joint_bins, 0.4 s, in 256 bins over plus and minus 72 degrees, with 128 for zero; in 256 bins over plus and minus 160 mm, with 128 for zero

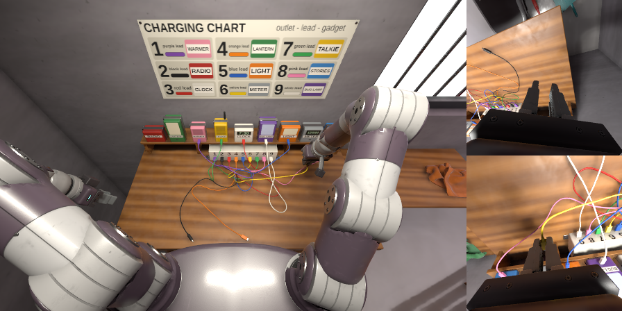R joints 19 36 4 111 25 14 -43, 493 -310 970, 30 0 -95, 0 100 0, 12. L joints 56 -3 47 95 27 45 -104, 301 418 1026, 25 -20 -95, 49 87 -5, 24. Torso joints 752. Base. Head 0 52. Camera 16 1 1621, 61 0 -79, 0 -100 0

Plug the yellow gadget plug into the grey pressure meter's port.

132 148 119 99 111 145 143 0 128 128 128 128 128 128 128 64 128 128 128 128 128 128
